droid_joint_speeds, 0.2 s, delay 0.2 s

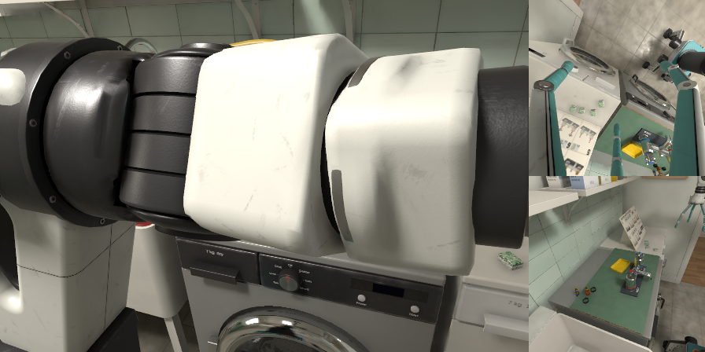R joints 60 108 -54 101 -80 94 87, 312 -570 1083, 0 0 -100, 0 100 0, 175, tips 0 -96 200, 83 48 200, -83 48 200. Torso joints 394. Base. Camera -178 -327 1383, 81 33 -48, 34 -94 -6

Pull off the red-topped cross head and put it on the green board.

[-0.01, 0.00, -0.01, 0.20, 0.01, -0.05, 0.20, 0.04, 0.000, 0.045, 0.000, -0.037, -0.023, 0.000, 0.038, -0.022, 0.000, 0.000, 0.000, 0.000, 0.00]
